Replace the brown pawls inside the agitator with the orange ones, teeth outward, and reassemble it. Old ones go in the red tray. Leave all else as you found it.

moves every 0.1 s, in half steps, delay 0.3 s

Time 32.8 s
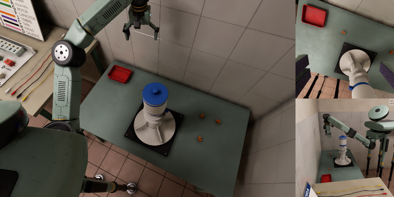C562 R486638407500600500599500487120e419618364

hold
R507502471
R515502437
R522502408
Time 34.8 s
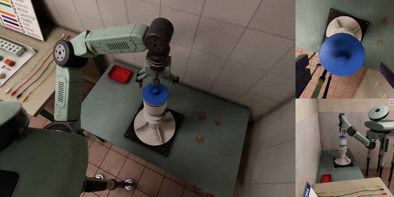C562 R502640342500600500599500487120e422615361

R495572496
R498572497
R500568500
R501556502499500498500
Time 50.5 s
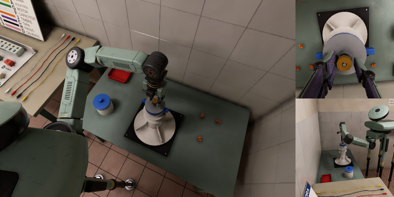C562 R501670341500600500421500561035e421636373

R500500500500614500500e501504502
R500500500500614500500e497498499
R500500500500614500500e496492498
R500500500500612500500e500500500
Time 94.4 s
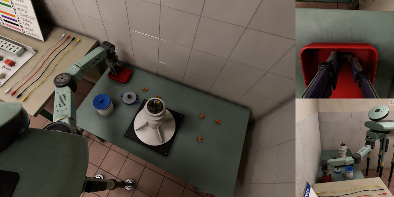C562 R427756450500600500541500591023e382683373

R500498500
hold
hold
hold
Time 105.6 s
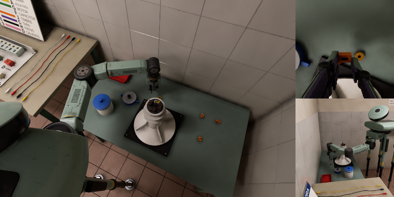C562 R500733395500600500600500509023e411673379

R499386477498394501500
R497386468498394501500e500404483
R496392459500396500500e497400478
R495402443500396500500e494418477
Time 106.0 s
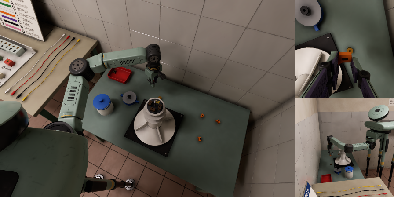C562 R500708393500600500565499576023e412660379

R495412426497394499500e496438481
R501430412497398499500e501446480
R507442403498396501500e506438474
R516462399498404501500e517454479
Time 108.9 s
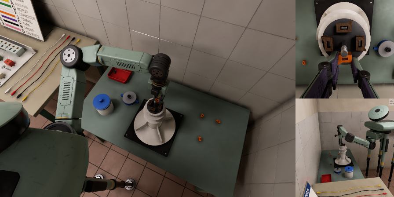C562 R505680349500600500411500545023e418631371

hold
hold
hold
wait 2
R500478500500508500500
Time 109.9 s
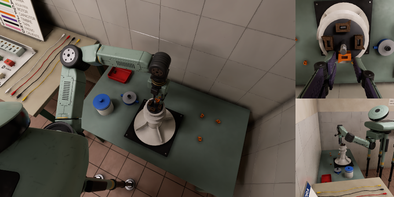C562 R505677349500600500413500549033e418631370

R512488465500598500500e539530507
R513502459500600500500e543540509
R513514462500602500500e531522503
R510528472500596500500e516512501
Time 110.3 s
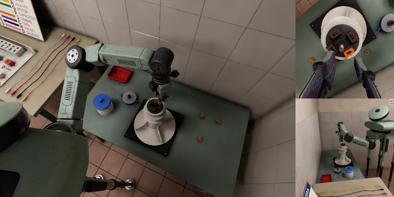C562 R506670344500600500458500591036e423633371

R505540482500586500500e511520505
R503544491500552500500e499514506
R501540497e490494500
R500522500e490492500
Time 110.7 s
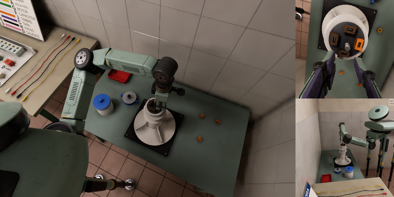C562 R509674337500600500530500596036e429638372

R500506500500500500480e496498501
Re500500500
hold
hold
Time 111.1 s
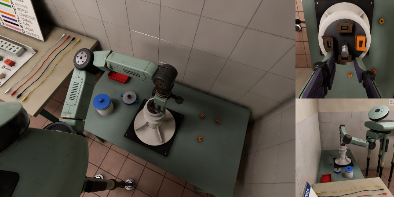C562 R509680336500600500544500590036e429639372

hold
hold
hold
hold
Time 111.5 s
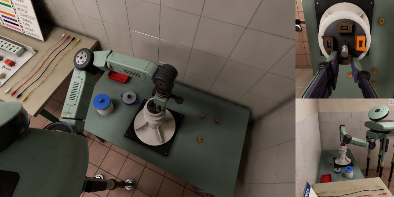C562 R509680336500600500544500590024e429639372

R500500500500500500490
hold
hold
hold
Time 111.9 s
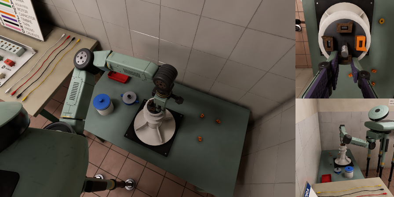C562 R509680336500600500544500590023e429639372

hold
R498478501
R499456506500498500500
R501448523500492500500
R506456544500484500500
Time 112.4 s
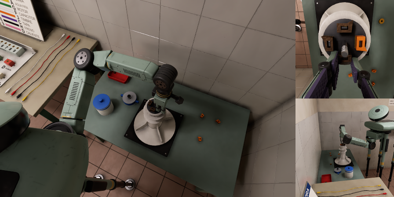C562 R509680336500600500544500590023e429639372

R509474569500468500500
R508488589500450500500
R497506599500438500500
R484522601502430499500
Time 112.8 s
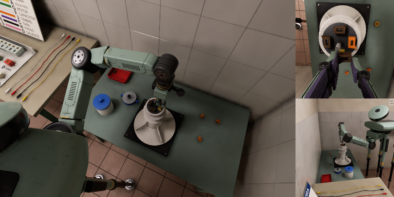C562 R510671341500600500538500592023e428634371

R469542596502426499500
R455556597500420500500
R448562587500420500500
R444564582502418499500
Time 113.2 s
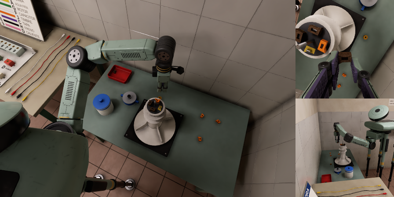C562 R509671362500600499496501600023e422633371

R438568579503418501500
R435570576500418500500
R436572573500418500500
R436572570500420500500
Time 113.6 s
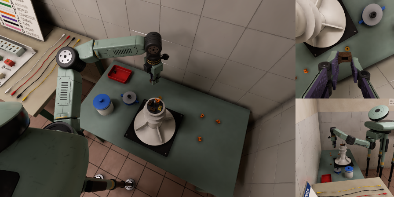C562 R498685381500600500438500579023e409637373

R434574570500418500500
R433572568500418500500e457530501
R431574569501416502500
R434574567501420502500
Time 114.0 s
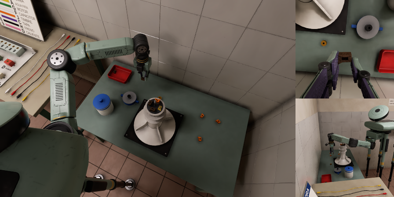C562 R484701398500600500404500528023e397641373

R434572567503420501500
R431574569502418499500
R432574571502418499500
R435572568500424500500
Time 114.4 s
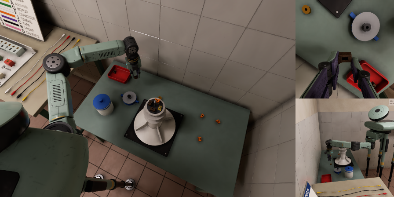C562 R469717413500600499406500467023e388647373

R438570565501438502500
R445562554503458501500
R458544541503478501500
R473530528
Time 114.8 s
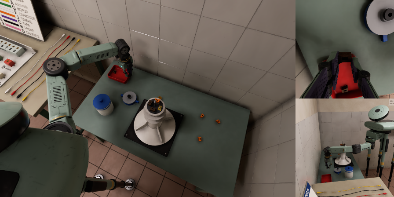C562 R454733428500600499442500419023e384655374

R487514513500500500500
hold
hold
hold
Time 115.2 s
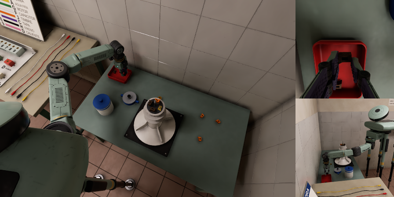C562 R445744437500600500460500409023e383661374

R501528502
R503556501
R502560499
R500540500
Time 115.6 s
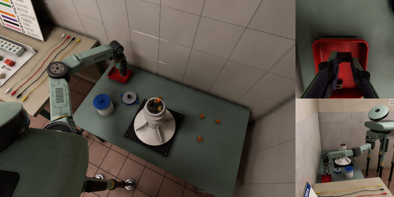C562 R444744438500600500459500409023e383662374

R500520500
hold
hold
R500500500500500500510
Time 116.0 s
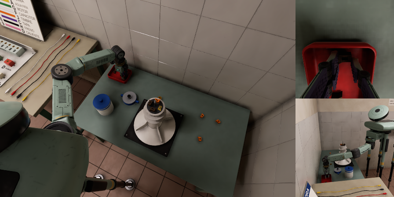C562 R444755438500600500459500409023e385668375

hold
hold
hold
hold
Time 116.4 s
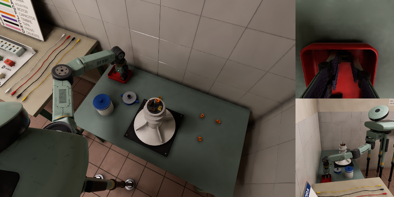C562 R444756438500600500459500409025e385668375

hold
R500478500
R499452498
R492434498
R481426496500500500523
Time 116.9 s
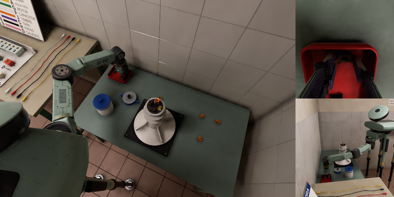C562 R444756438500600500459500409033e385668375

R459412494
R440408487
R425408486
R417414484498500501500
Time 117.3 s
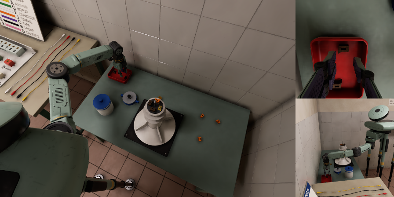C562 R442743438500600501459501409033e381660374

R411416483
R412422481
R407424481
R405426482e450470452
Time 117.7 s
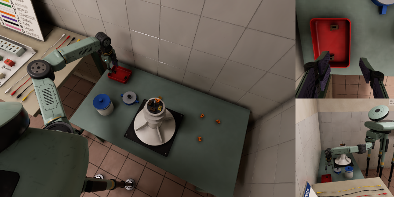C562 R427723435500600501459501409056e369649366

R413432482
R419438485
R440456487e474496472
R458470492e478514486
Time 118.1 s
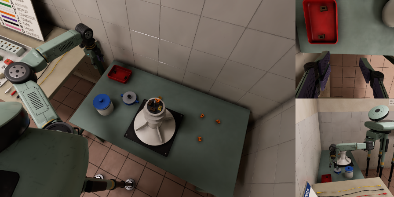C562 R407706430500600501459501409056e357640355

R479486497e488516496
hold
hold
hold
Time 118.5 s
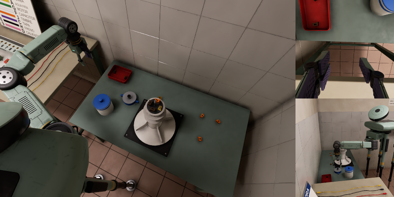C562 R394695427500600500459500409056e350639348

B500499498
R500500500 B499496494
B498491488
B497486481
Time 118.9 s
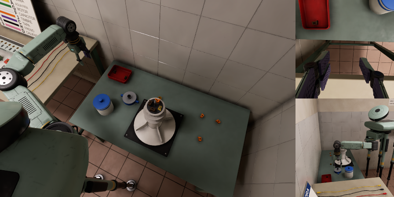C562 R393695427500600500459500409056e350639348

B496481474
B495477468
B493473462
B492470457
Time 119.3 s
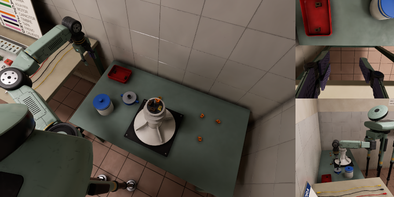C562 R403695427500600500456500410056e357639349

B492467453
B491465450
B490463447
B489460442
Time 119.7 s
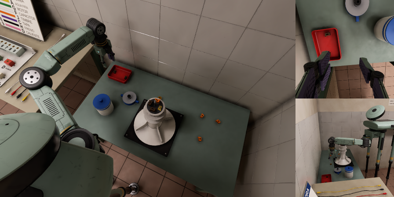C562 R436695421500600500446500416056e382639349

B490459441
B490458441
B489457439
B488457439
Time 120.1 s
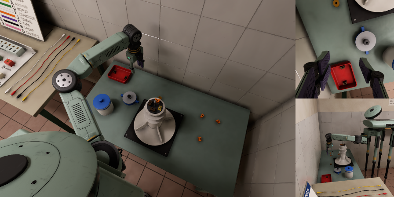C562 R481695406500600500433500426056e416639344

B489459441
B489460443
B490462445
B491464449
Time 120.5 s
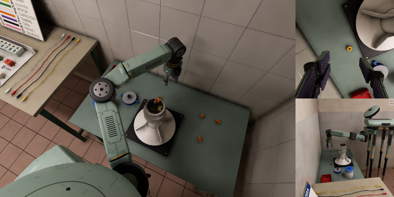C562 R529695381500600500421500439056e454639332

B492467453
B493470457
B494474463
B495478468
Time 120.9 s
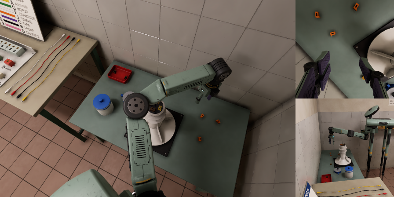C562 R569695351500600500412500453056e486639315

B495481474
B496485480
B498490486
B499496493
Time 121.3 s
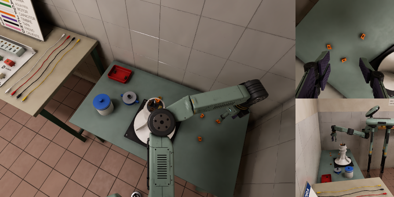C562 R593695326500600500407500464056e506639300

hold
hold
hold
hold
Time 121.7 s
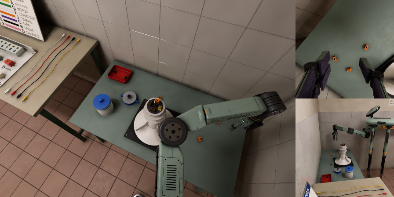C562 R601695316500600500405500468056e514639294

R489524520500496500500
R478548542500492500500
R467572561500484500500
R464586571500478500500
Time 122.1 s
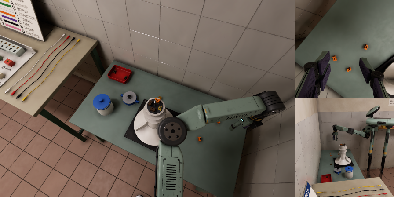C562 R601695316500600500405500468056e513639294

R458594577500474500500
R458596580500472500500
R459596581502472499500
R459594579502474499500
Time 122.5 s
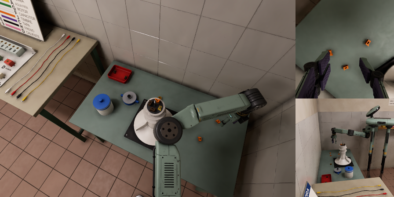C562 R594709328500600500409500458056e510647296

R460588573502476499500
R463582569503478501500
R472564555503484501500
R483540536
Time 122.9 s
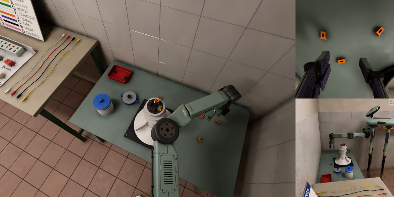C562 R585730345500600499420500440056e509658298

R492518517
R497506507
R500500500
R499500498500500500500
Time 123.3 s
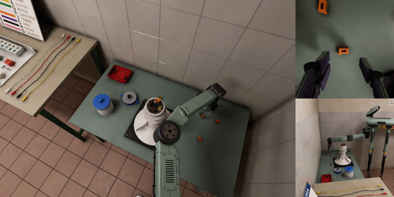C562 R579744357500600500428500431056e512667299

hold
hold
R504526499500500500480
R506552498
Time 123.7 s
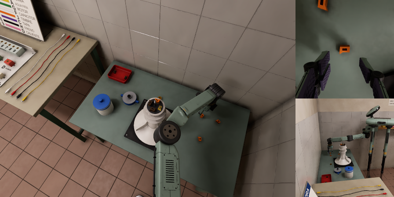C562 R578745358500600500427500431056e512668299

R503560498
R500544500
R499524498
R500508500
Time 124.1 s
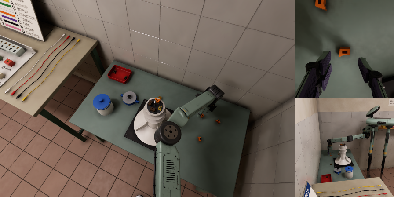C562 R579751358500600500427500431049e513671299

hold
R500500500
R502500499500500500480
hold
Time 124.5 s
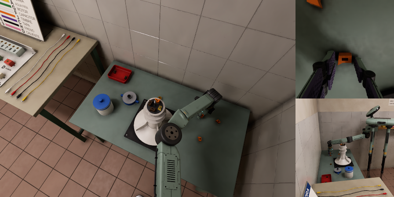C562 R579757358500600500427500431036e514674299

hold
hold
hold
hold
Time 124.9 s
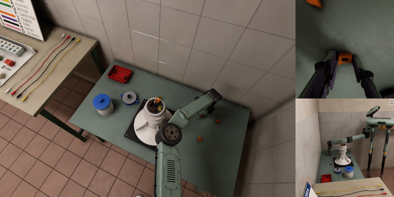C562 R579757358500600500427500431028e514674299

hold
R500500500500500500490
hold
hold
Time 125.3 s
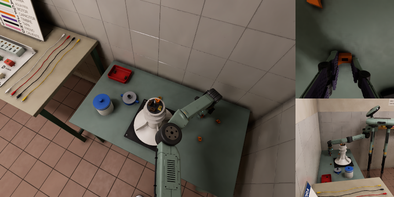C562 R579757358500600500427500431023e514674299

hold
hold
R501472497
R505442489
R515416473
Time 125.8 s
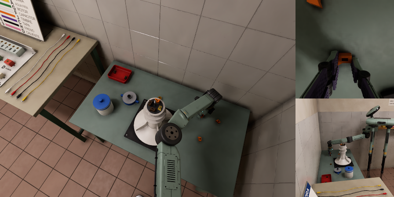C562 R579757358500600500427500431023e514674299

R524406454
R533400439
R536400429
R538404425
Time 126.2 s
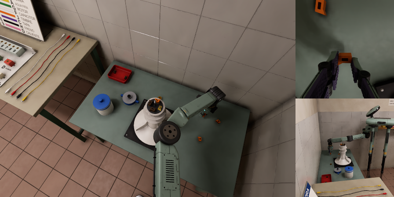C562 R580746355500600501427501431023e511668299

R540406424
R542406423
R542406423e515454490
R540412427
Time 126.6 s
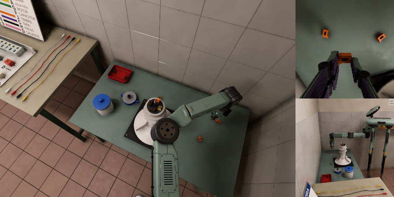C562 R588725340500600501427501431023e508654298

R537420434
R527438450
R520458465
R510480483
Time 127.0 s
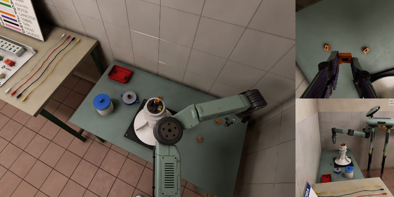C562 R597704324500600501427501431023e511643295

R504494495
hold
hold
hold
